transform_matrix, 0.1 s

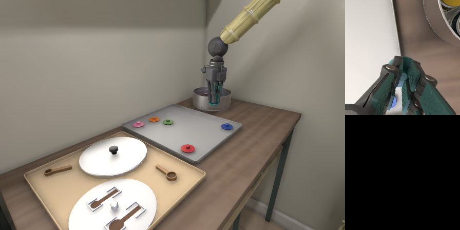R 687 -350 106, 0 1 -100, -72 -70 0, 11. Base. Camera 547 554 408, 34 -85 -40, -93 -36 -1
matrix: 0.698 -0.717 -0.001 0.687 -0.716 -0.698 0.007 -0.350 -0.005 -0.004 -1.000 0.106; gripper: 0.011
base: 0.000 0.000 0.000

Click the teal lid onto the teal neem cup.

matrix: 0.638 -0.770 0.004 0.690 -0.770 -0.638 -0.001 -0.404 0.003 -0.002 -1.000 0.121; gripper: 0.000
